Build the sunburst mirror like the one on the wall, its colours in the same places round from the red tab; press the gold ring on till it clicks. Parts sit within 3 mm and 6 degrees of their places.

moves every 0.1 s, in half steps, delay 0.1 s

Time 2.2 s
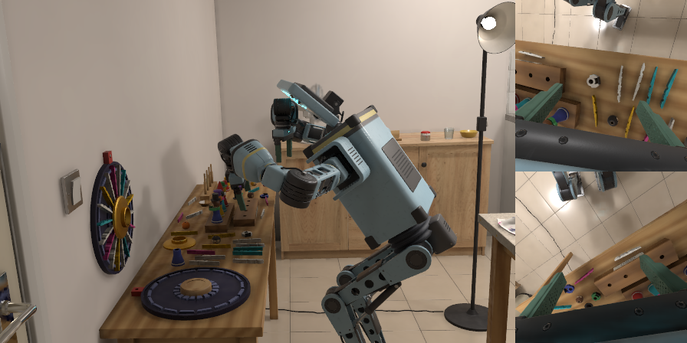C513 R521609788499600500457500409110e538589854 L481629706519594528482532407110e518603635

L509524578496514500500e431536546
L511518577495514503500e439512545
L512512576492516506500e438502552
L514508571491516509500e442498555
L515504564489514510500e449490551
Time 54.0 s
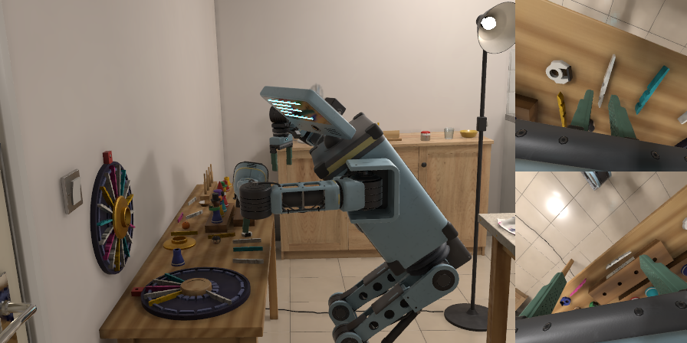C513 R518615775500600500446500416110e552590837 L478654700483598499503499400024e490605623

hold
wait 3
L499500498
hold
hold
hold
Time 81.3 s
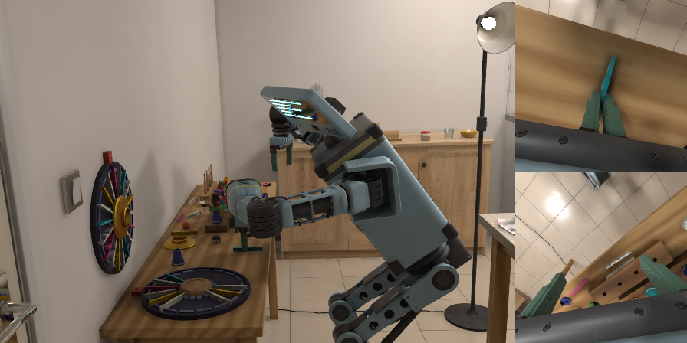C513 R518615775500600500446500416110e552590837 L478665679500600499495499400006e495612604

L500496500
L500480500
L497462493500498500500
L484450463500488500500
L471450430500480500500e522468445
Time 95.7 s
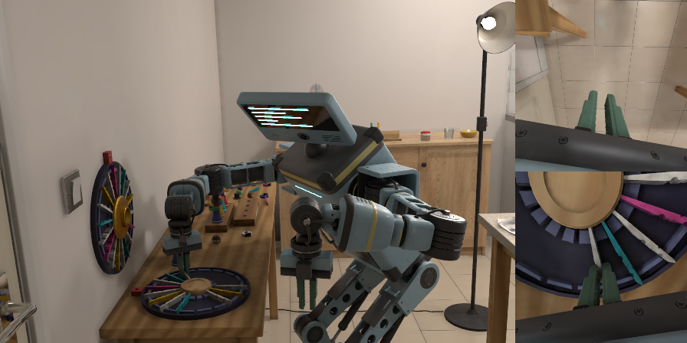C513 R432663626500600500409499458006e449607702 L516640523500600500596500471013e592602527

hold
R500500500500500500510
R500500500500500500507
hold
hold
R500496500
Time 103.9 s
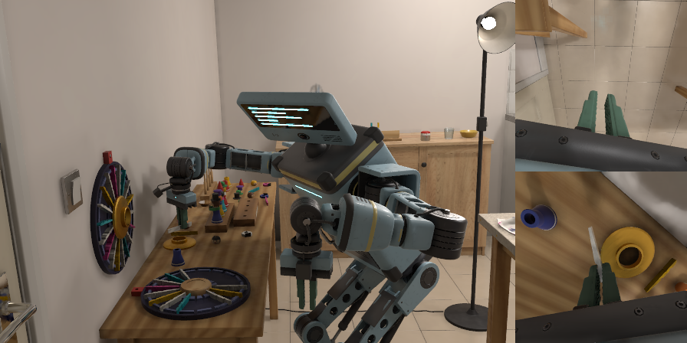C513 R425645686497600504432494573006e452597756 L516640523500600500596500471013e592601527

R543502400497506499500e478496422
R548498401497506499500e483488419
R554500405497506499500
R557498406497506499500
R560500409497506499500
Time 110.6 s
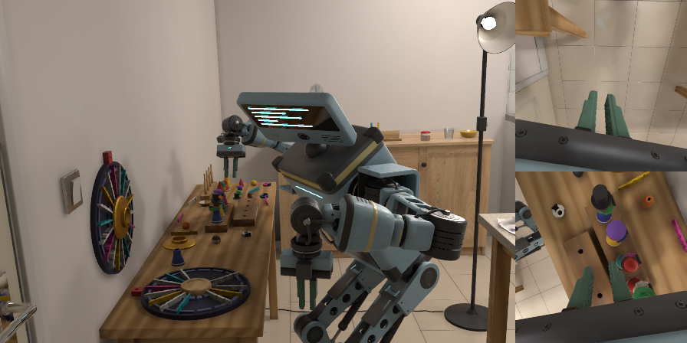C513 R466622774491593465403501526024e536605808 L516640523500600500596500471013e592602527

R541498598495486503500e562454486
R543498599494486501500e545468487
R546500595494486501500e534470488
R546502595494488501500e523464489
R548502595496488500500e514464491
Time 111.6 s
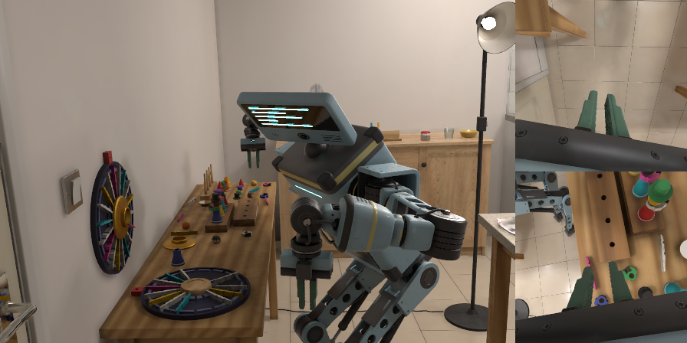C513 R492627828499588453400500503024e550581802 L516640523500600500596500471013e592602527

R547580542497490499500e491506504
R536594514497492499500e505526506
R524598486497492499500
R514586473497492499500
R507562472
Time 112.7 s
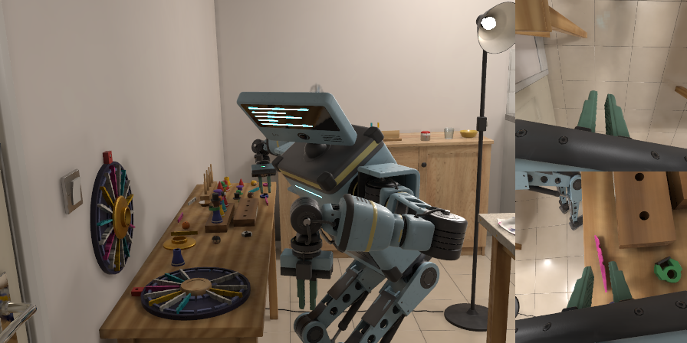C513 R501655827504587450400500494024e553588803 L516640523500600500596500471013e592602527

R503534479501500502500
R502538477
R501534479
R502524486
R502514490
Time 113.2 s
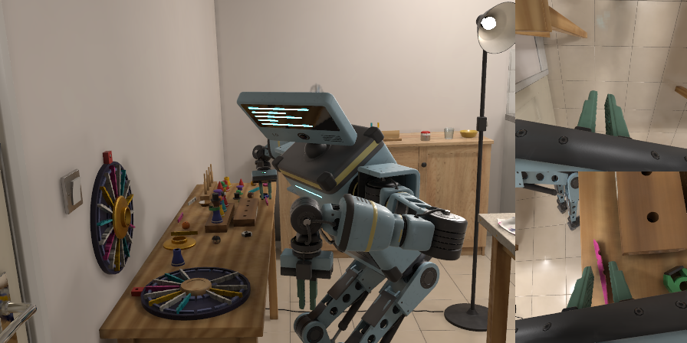C513 R501663822503587450400500494024e555590803 L516640523500600500596500471013e592602527

hold
R500502500
R500500500500500500476
hold
R500500500
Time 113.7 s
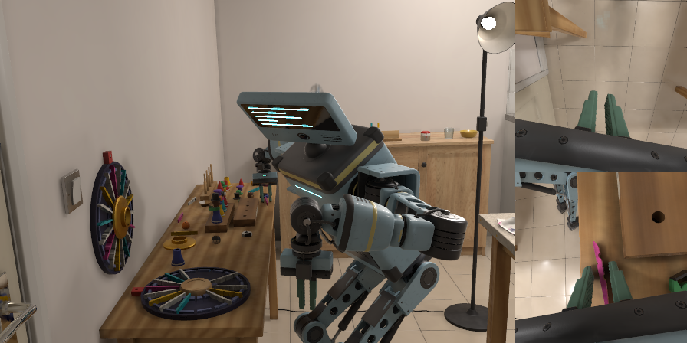C513 R502664822503587450400500494011e556590803 L516640523500600500596500471013e592602527

hold
hold
Re511522499
Re517538498
Re517542498
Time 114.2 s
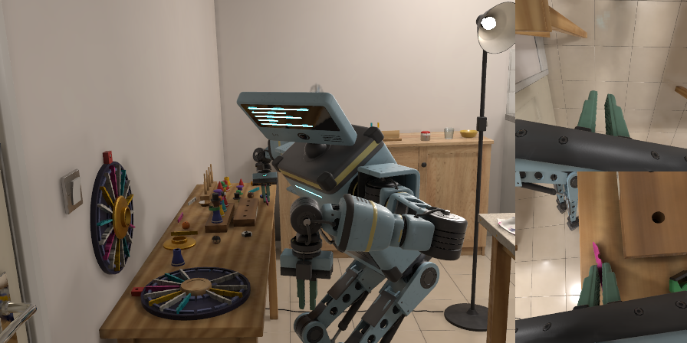C513 R502664822503587450400500494006e557595803 L516640523500600500596500471013e592602527

Re514540498
Re511546499
R499490503
R499470507
R498444510
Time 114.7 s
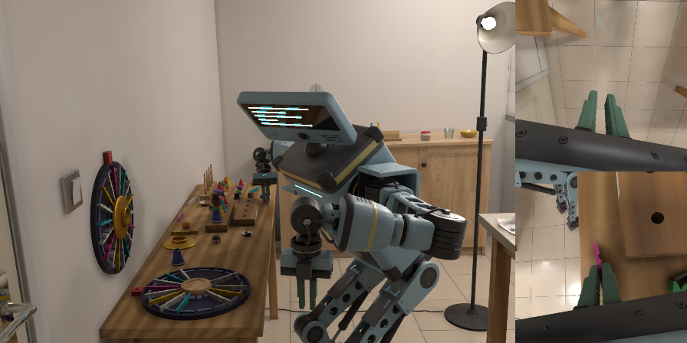C513 R502663822503587450400500494006e559601803 L516640524500600500596500471013e592602527

R494416512
R488400503498498501500
R482396486498496501500
R475404463500496500500
R470418441
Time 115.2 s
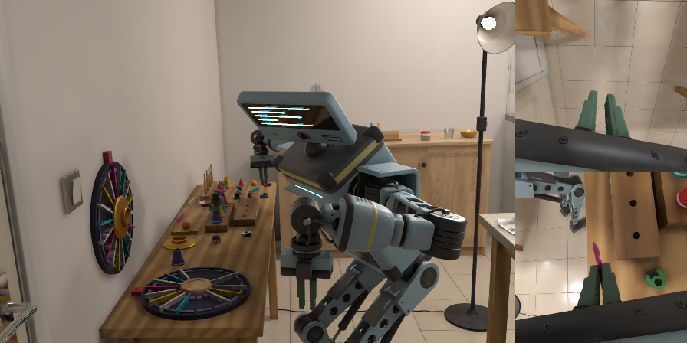C513 R499639822503587450400499492006e558590802 L516640524500600500596500471013e592602527

R463436424498498501500
R460452413498496501500
R459464406497496499500
R459476402497496499500
R458486398498496501500e486496502
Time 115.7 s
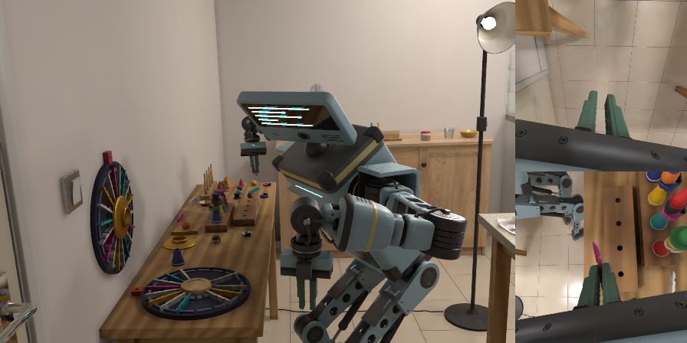C513 R490625802505587451401500489006e558584801 L516640523500600500596500471013e592602527

R459492397498496501500e480498505
R459496397498496501500e475496508
R459498397500496500500e467494509
R461500397500496500500
R461500397498496501500
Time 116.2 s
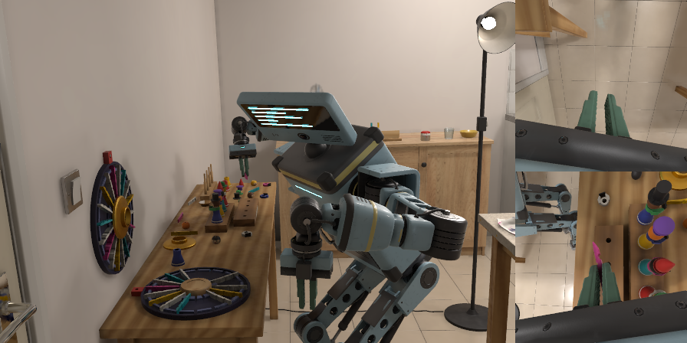C513 R478622772507587451401500485006e549581803 L517640523500600500596500471013e592602527

R463500396498496501500
R465502395498496501500
R466502397498496501500
R466500397498496501500
R467500394498496501500
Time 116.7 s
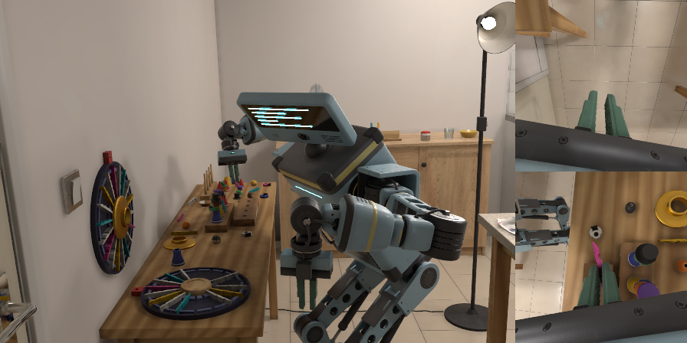C513 R469623744509587451402500481006e529581805 L516640523500600500596500471013e592602527

R468500393498496501500
R471500394498496501500
R472500396498496501500
R475502401498496501500
R479502410500496500500e361612452
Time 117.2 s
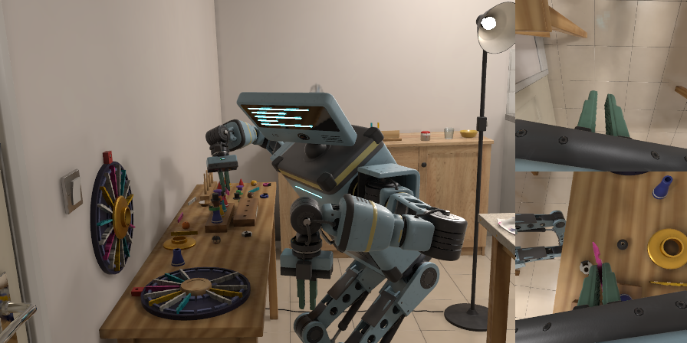C513 R461623715511587452403500477006e496595801 L517640523500600500596500471013e592602527

R481500416500496500500e371602431
R482498407500496500500e381580415
R482498398500496500500
R482500393500494500500
R483502391500494500500
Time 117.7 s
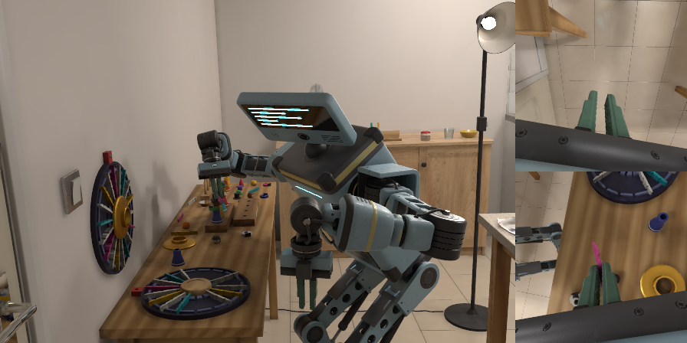C513 R456622690514587452404500473006e465616776 L516640523500600500596500471013e592602527

R485500390498496501500
R493502503500502500500 B500500500
L496498502
hold
hold
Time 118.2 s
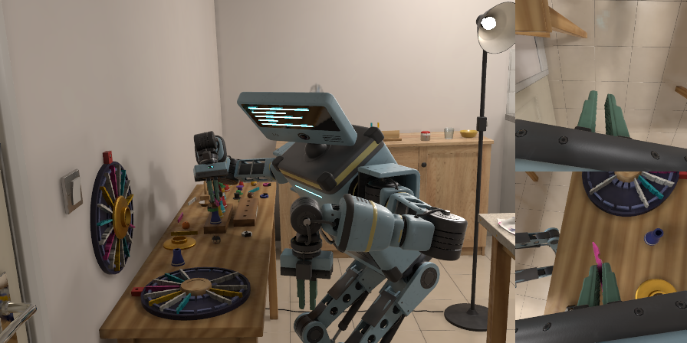C513 R455622685513587452404499473006e463616774 L516640524500600500596500471013e592602527

hold
L498498501
R500492500e500498496 L498490501e498498501
R500476500e497490490 L500474500e498494501
R500460500e496482487 L499460498500500500500e494488501
R501450502e495476485 L499452498e492484502
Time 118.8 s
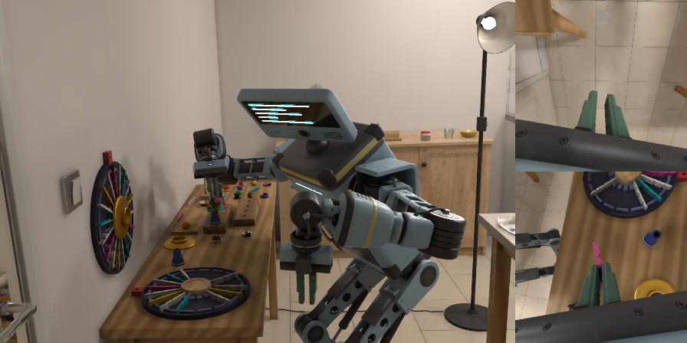C513 R455617685513587452404499473006e462614772 L516635524500600500596500471013e591601527

R501454502e499470489 L500456500498500501500e494480501
R500460500e501468493 L500458500e495476503
R500460500e501466493 L500458500e495474503
R500458500e501464493 L500458500e495474503
R500458500e502464495 L500460500e493476503
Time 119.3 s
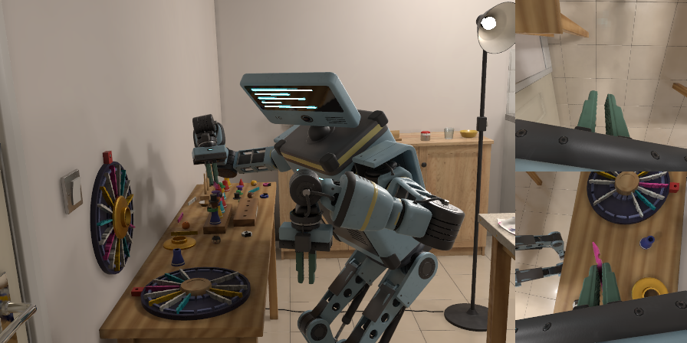C513 R455604685513587452404499473006e462605770 L516622524499600499596501471013e590594527

R500458500e502464495 L500458500e490476503
R500464500e503468496 L500464500e493480503
R499478498e506474499 L500480500e494486505
R499494498e504490500 L500496500501500497500e494500505
Le496506502
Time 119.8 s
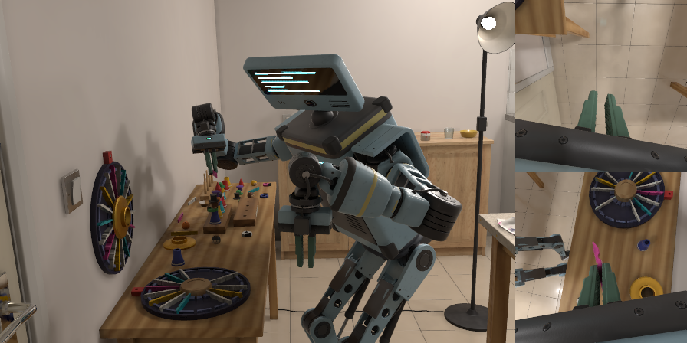C513 R455596685513587452404499473006e463598769 L516615524499600499596501471013e588590528

R500502500
hold
hold
R499486489e490486489
R497474470e479474475
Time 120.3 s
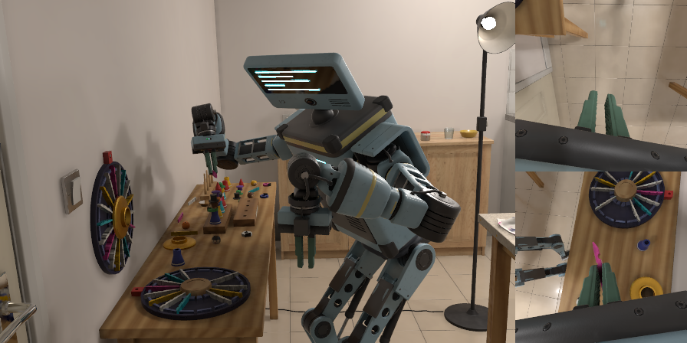C513 R455596684513587452404500473006e463597768 L516615524500600500596500471013e587591528

R494472441500498500500e464476444
R491478413
R489486399500498500500
R489490394
R490496396498498501500
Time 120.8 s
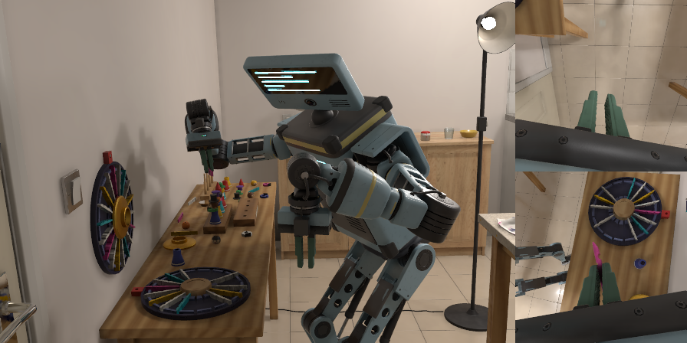C513 R452591662515587453404500471006e453593746 L516615524500600500596500471013e587591528

R490500396498496501500
R492510397498496501500
R495520398
R500532402500498500500
R501542406500496500500
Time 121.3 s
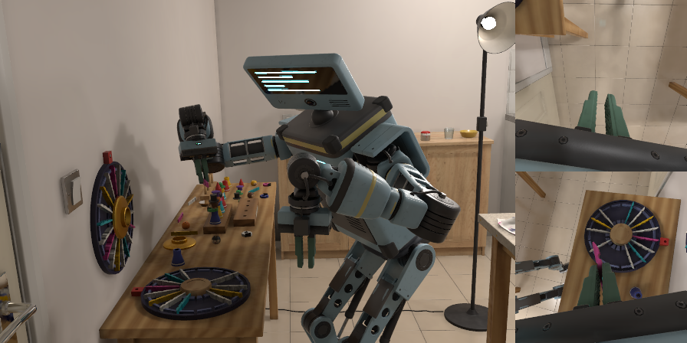C513 R451594637516587453405500468006e450591726 L516615524500600500596500471013e587591528

R504554411498496501500
R508562416498496501500
R511568421
R514574427498498501500
R513580431498496501500
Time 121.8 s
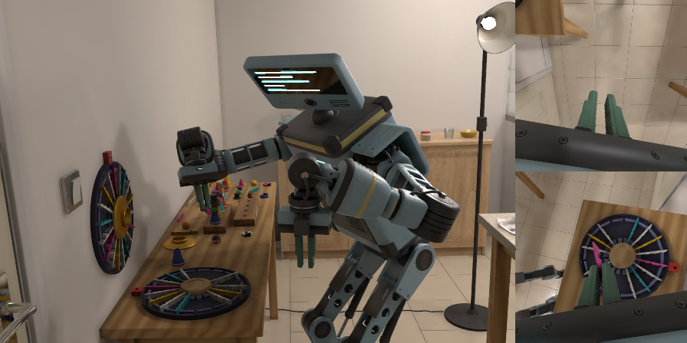C513 R454612612518587454407500464006e454597706 L516615524500600500596500471013e587591528

R515582435
R518584440500498500500
R517584443500498500500
R518584445497498499500
R519582451498498501500
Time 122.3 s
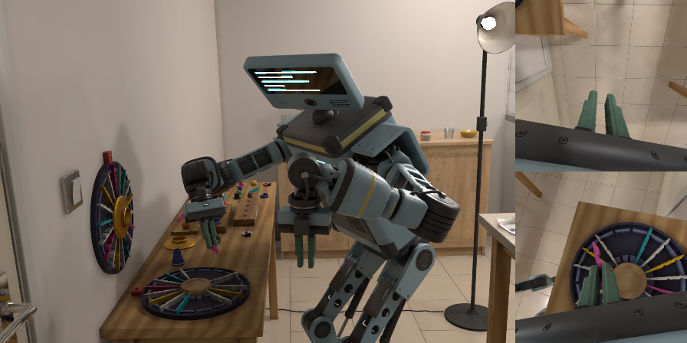C513 R458634595519587454408500462006e461606694 L516615524500600500596500471013e587591528

R516566464500498500500
R510544475
R504522489
R501506497
hold
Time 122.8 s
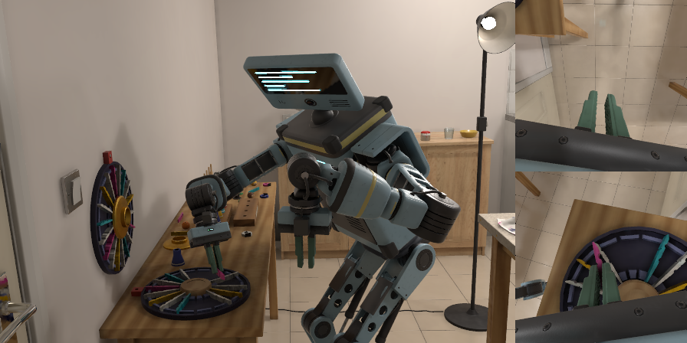C513 R461645589520587454408500461006e464610689 L516615524500600500596500471013e587591528

R500500500
B501501500
B509504503
B521509507
B529512510
B528512509
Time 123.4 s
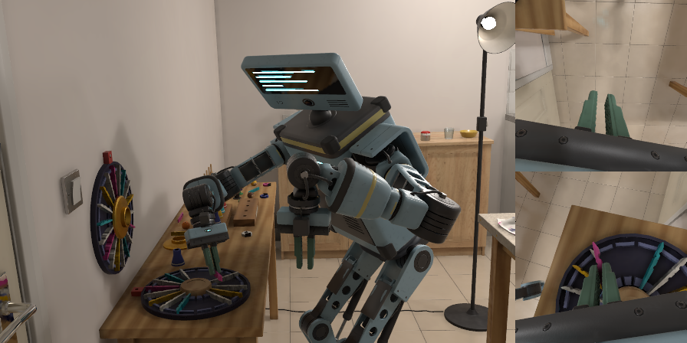C513 R458645584520587454408500460006e461610685 L515615519500600499596500473013e586591525

B517507505
hold
hold
hold
hold
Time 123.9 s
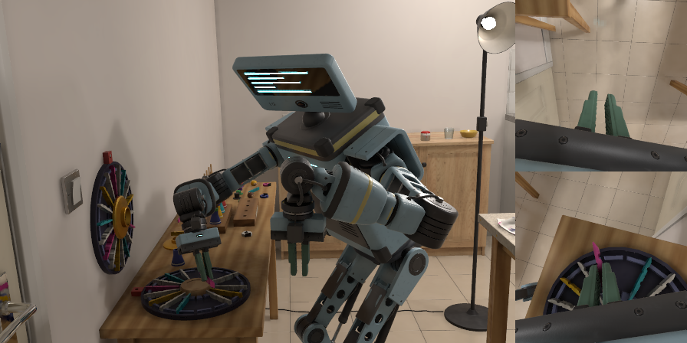C513 R455645578521587455409500459006e455610677 L512615513500600500597500474013e583591519

hold
hold
hold
R502520499
R502540499
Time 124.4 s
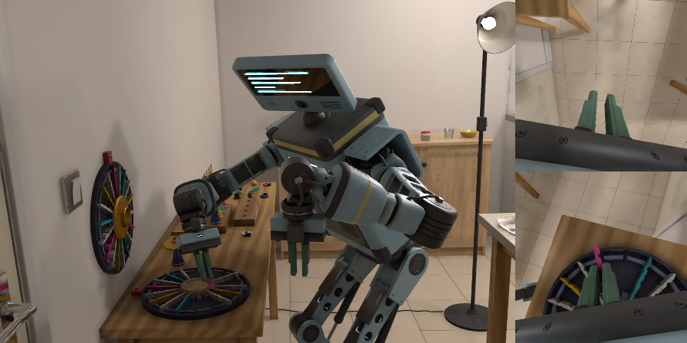C513 R454646577521587455409500459006e456611677 L512615513500600500597500474013e583591519

R504548500
R504542500
R503526501
hold
hold
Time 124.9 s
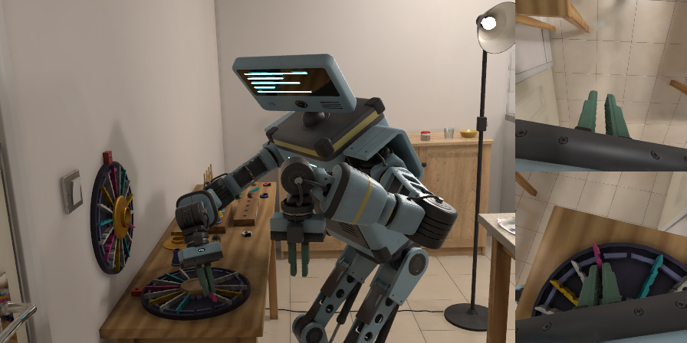C513 R455655577521587455409500458006e457614677 L512615513500600500597500474013e582591519

hold
R496510502498500501500
R495520503499500503500
R495524504
R495520504
R497520504
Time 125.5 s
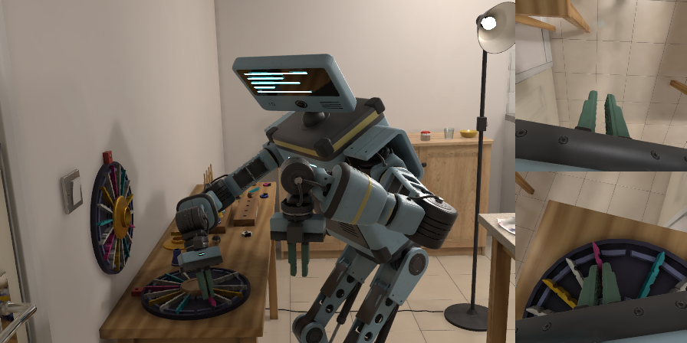C513 R454659578520587454409499458006e458616678 L512615513500600500597500474013e582591519

R500516500
R500512500
R500506500
hold
hold
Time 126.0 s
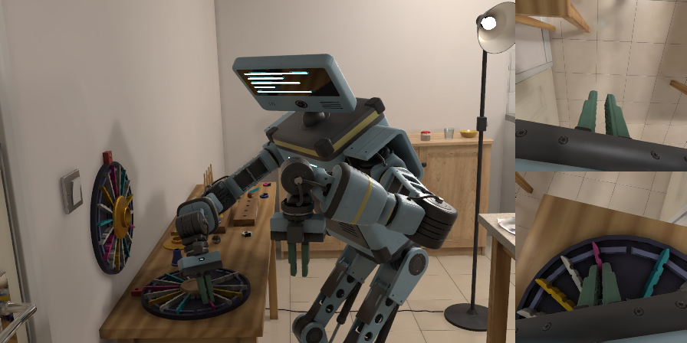C513 R454662578520587454409499458006e458617678 L512615513500600500597500474013e582591519

R500500500500500500510
R500500500500500500507
hold
hold
R499492503
R498478505
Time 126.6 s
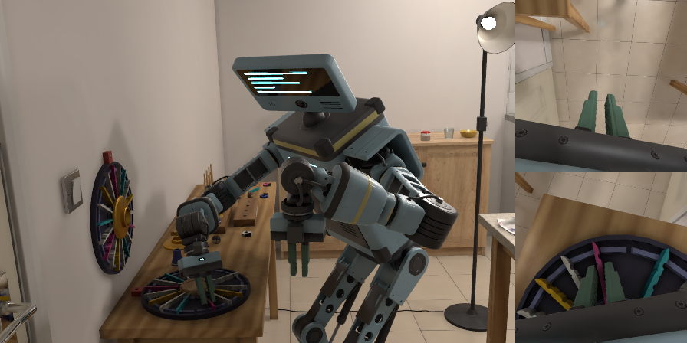C513 R454662578520587454409499458013e458617679 L512615513500600500597500474013e582591519

R495456513
R495436527
R495430545
R499438563
R502454564
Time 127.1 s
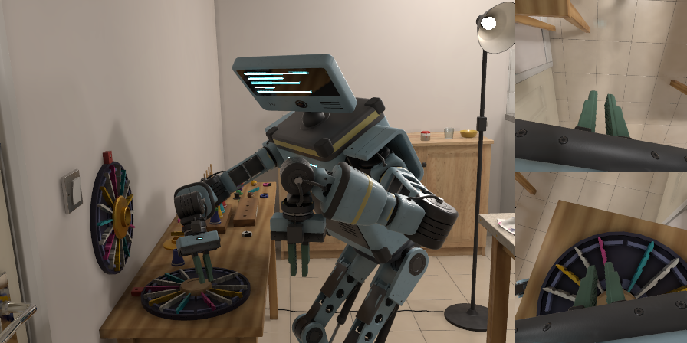C513 R453648586520587454409499459013e453613684 L512615513500600500597500474013e582591519

R503470547
R502484528
hold
R501500502
hold
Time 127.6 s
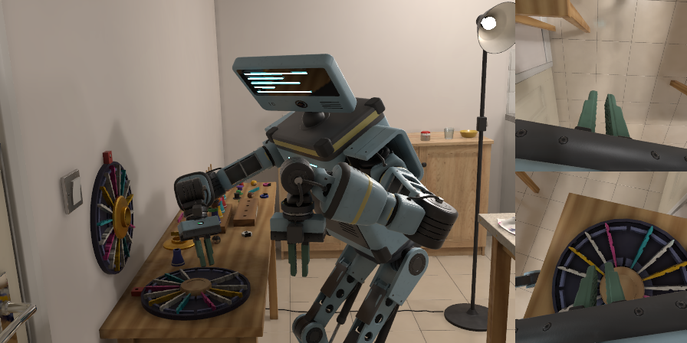C513 R453642595520587454409499459013e449612694 L512615513500600500597500474013e583591519

hold
Re496492502
Re486470507
Re478452510
Re478446510
R500500500e482444509
